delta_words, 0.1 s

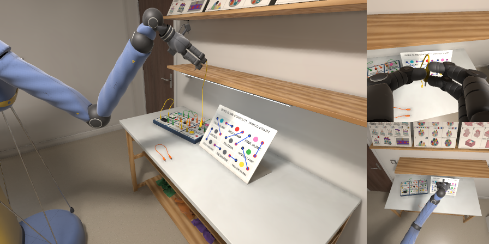R 75 133 885, 71 64 30, 39 1 -92, 2, tips 0 -14 158, 15 10 160, -15 10 160. Base. Camera 691, 1 42 91, 100 -1 0

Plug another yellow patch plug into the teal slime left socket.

R away 1 close 2t500504497i500496498m500496498 B500500500
